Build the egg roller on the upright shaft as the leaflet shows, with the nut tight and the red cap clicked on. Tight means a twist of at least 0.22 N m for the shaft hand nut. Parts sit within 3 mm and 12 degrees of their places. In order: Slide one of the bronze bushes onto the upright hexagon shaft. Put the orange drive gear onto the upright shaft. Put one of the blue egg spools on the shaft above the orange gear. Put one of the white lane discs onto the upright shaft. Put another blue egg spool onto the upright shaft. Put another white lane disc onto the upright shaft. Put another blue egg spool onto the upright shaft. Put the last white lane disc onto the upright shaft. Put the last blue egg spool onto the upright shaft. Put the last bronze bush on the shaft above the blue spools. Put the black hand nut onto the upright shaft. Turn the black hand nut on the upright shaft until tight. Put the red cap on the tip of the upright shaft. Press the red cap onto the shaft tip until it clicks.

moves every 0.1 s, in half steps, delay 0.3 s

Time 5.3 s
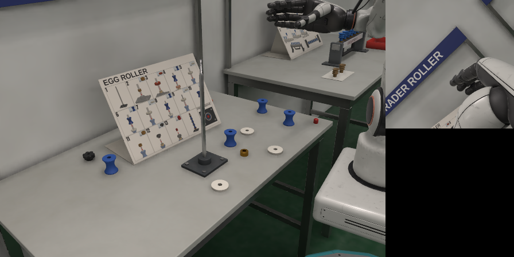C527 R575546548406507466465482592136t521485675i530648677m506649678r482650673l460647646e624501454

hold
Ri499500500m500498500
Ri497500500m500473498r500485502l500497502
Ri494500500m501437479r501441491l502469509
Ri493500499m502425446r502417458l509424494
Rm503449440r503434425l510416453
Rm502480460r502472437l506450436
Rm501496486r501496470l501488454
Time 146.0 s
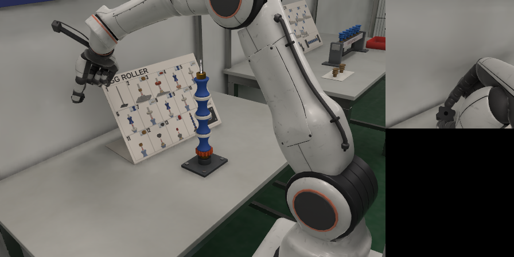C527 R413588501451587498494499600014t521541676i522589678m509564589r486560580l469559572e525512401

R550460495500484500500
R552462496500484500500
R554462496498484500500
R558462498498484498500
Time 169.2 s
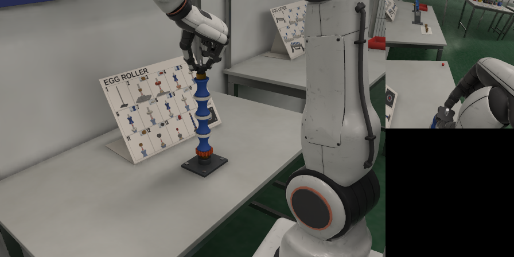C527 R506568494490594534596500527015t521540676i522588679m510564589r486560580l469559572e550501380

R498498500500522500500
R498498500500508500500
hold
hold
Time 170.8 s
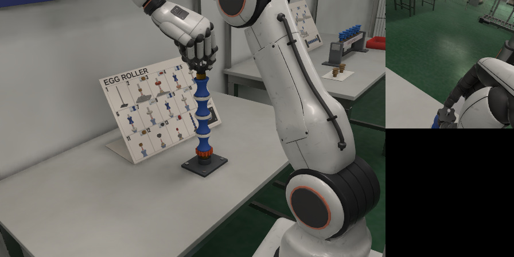C527 R505568495517594530587500450014t513541676i523588679m510564589r486560580l469559572e528514408

Rt508508499i500490497
R500498496t499500500i500499500
Rt500499500i500501500
R499498490t501498500i500501500
R488500471t502498500i500501499
R478502446500498500500t501497500i500501499
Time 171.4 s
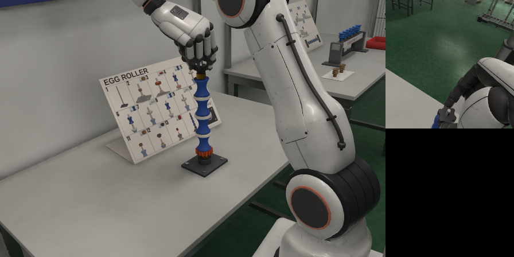C527 R505568495517594530587500450015t513540676i523590679m510564589r486560580l469559572e528514408

R471512420502492500500t503492500i499509499m500498506r500499502l501498504
R478524406502490500500t505498501i499504500m500499508r500497509l500498505
R502542416502490498500t506502501i499501500m499500508l501498508
R532554438500490498500t504505501i499497500m499500509r500499504l501499506
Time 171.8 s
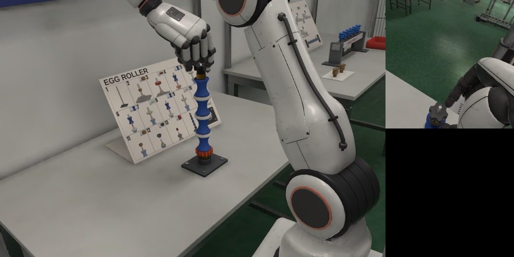C527 R502568489517594530586500450019t514538676i523591679m510564589r486560580l469559572e528513405

R562554472498490500500i499498499r500500503l500500504
R586548504498490500500t501502500m500499505r500500503l500500502
R592540528500490500500m500500503r500500503l500500502
R595534543500490500500m500500502r500500503l501500502
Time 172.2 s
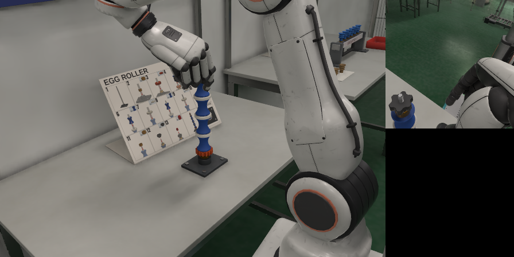C527 R502577472516593534590500457021t520537677i522596679m509563599r486557588l470556580e536506391

R593528548500492498500t501500500r500500503
R593526552502492498500i500499500l501499501
R592524556504492498500
R588520556502494498500
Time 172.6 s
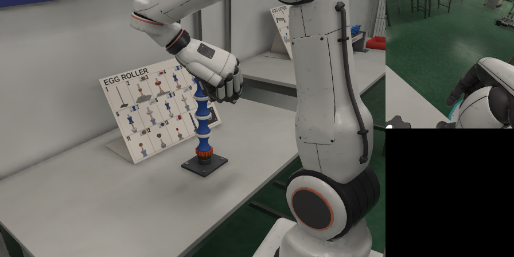C527 R521587477513592536594501465018t521539677i521595678m509562605r486557592l469556583e545503386

R588520556502494496500
R588522558504494496500
R590524562504494498500
R586524562504496498500
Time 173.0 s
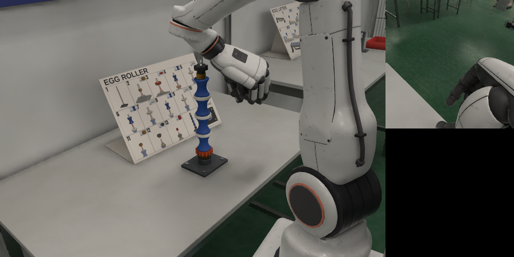C527 R541594489511592538596501470018t521539677i522595678m509562605r486557594l470555584e549502386

R586524562504496496500
R584526562504496496500
R584528564504498496500
R582530564506498496500
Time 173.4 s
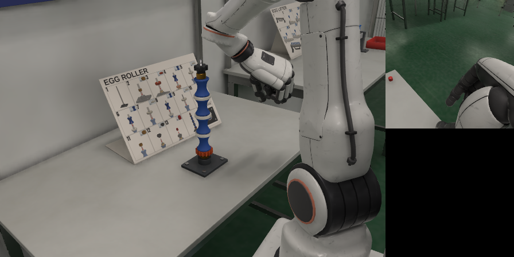C527 R560600503509591540597501475018t521539677i522595678m509562605r486557594l470555584e551503391

R580532564
R580536564504498496500
R576540563504498496500
R574542565506500496500
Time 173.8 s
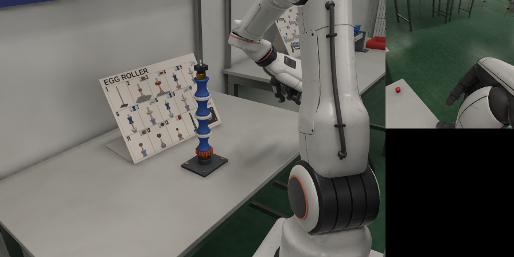C527 R578607517509590542597501477018t521539677i522595678m509562605r486557594l470555584e553506401

R572548567
R568552567
R564558564504502498500
R558560562506502496500
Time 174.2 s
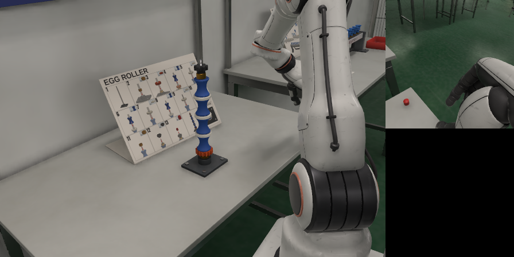C527 R594616532509589544598501478018t521539677i522595678m509562605r486557594l470555584e557512415

R550560560506502496500
R538554553
R527544540
R516534529
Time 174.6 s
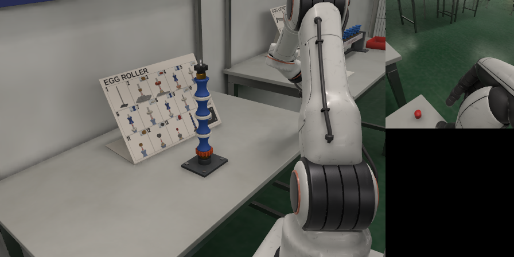C527 R608629546510589545597501477018t521539677i522595678m509562605r486557594l470555584e562524431

R509516517
R504504504
hold
hold
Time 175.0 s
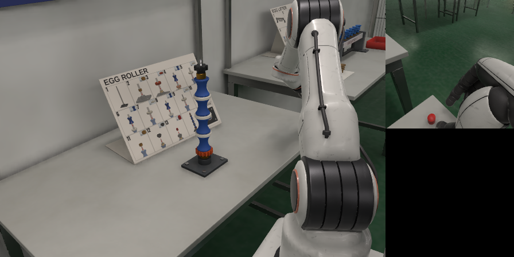C527 R614640556510588546597501477018t521539677i522595678m509562605r486557594l470555584e565534440

R501512512
R500526522
R500530522
R501520516
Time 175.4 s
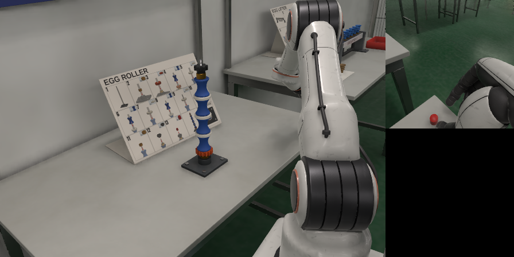C527 R614641556511588547597500477018t521539677i522595678m509562605r486557594l470555584e565535441

R501512510
R502506506
hold
hold
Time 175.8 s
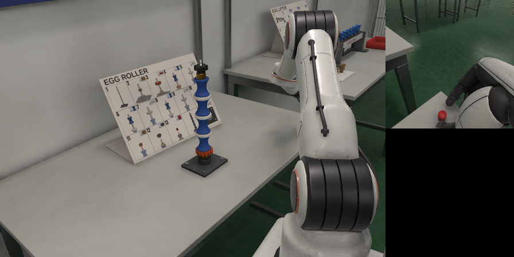C527 R614647561511588546597500476018t521539677i522595678m509562605r486557594l470555584e565541446

R500500500t500503500i500498500
Rt500505500i500495500
R500498500t500505500
Rt499505500i500495500
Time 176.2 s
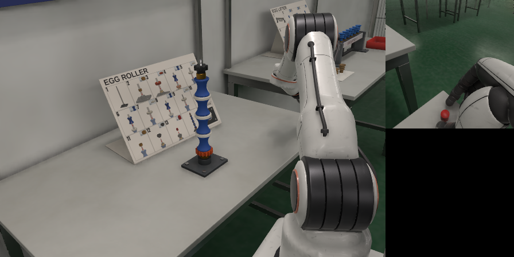C527 R615647562511588547597500477018t521539677i522595678m509562605r486557594l470555584e566542446

Rt499505500i500495500
Rt499505500i500495500
Rt499505500i500495500
Rt500505500i501495500
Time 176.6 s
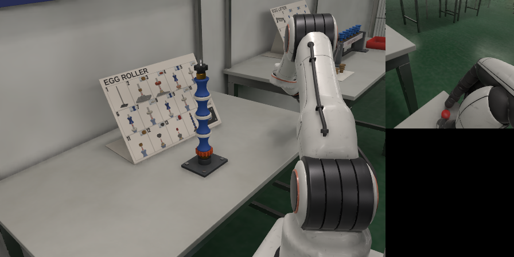C527 R615647563511588547597500477010t522544677i522589678m509562605r486557594l470555584e566542446

Rt499502499i500499499
Rt500507498i501494498m500500499r500500498l500500499
R500498498t501512496i502489496m500499495r500500496l501500496
R496490496t500509497i501492498r500500496
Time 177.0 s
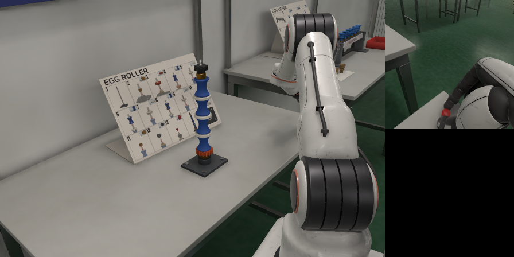C527 R615647563511588547597500477004t522548678i522584679m509562605r486557594l470555584e566542446

R491480491t500507498i500494498m500500495r500500496l501501496
R475468482500498500500m500500495r500500496l501501496
R462458471500494500500i501494498r500500496
R445448460500492500500t501507498i501493498m500500496r500501496l500501497
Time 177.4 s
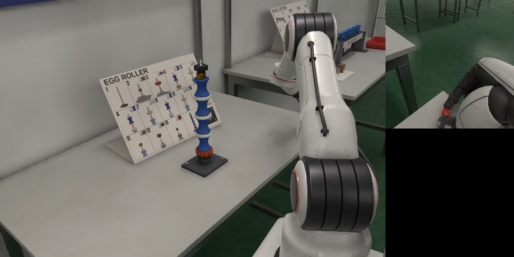C527 R614646562511588547597500477002t521549676i522584678m509561601r486557590l470556581e565542446

R435444449500490500500t501509498i501492498m500500496r500501496l500501497
R430442445500488500500t501510497i501490497m500500496r499501496l500501497
R432446445498490500500t502512497i502489497m500500496r499501497l500501497
R428446445498490500500t502513496i502487496m500501497r499502498
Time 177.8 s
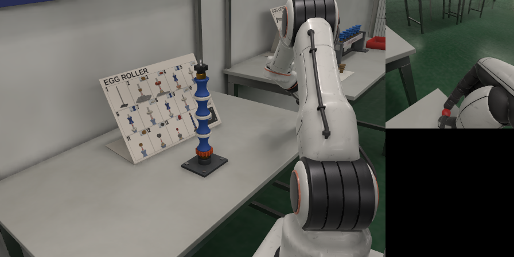C527 R604637555509587548598500481002t521549676i522584678m509562595r486557585l470557576e562532439

R428444443498488502500t502514495i503486495m500501497r500502498l500501499
R432444443498488502500i502486495m500502498l500501499
R434442445498490502500r500502498
R434442443498490502500
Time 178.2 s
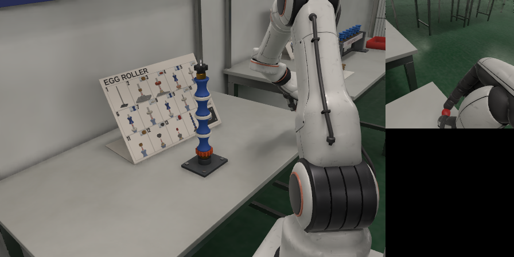C527 R589625543506587549599499490002t522550676i522583678m509563591r486559581l469558573e556519425

R436442443498490500500
R436438443498490500500
R436438443498490502500
R438440444498490502500
